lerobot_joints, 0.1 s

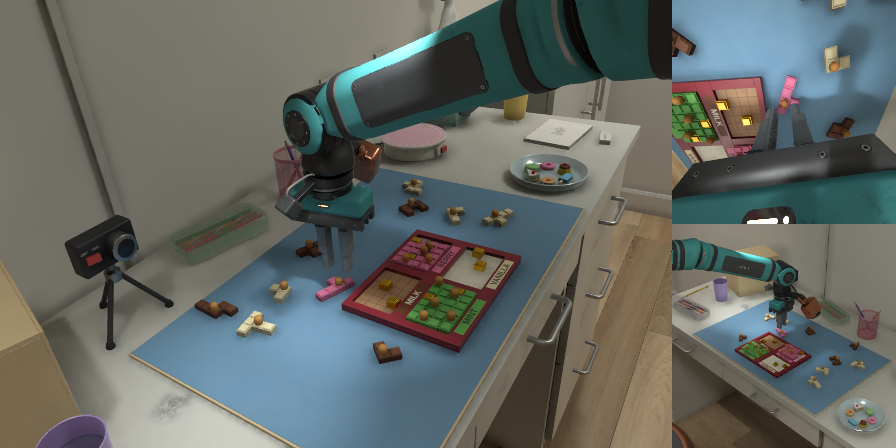R joints 7 11 103 0 66 69, 737 -81 60, 0 0 -100, 97 25 0, 20. Camera 261 430 527, 59 -64 -50, -77 -64 -9
{"j1.pos": 6.8, "j2.pos": 10.9, "j3.pos": 102.7, "j4.pos": 0.1, "j5.pos": 66.1, "j6.pos": 68.6, "grip.pos": 18}

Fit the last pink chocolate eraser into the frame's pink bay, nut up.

{"j1.pos": 6.9, "j2.pos": 11.0, "j3.pos": 102.9, "j4.pos": 0.2, "j5.pos": 65.7, "j6.pos": 68.5, "grip.pos": 18}
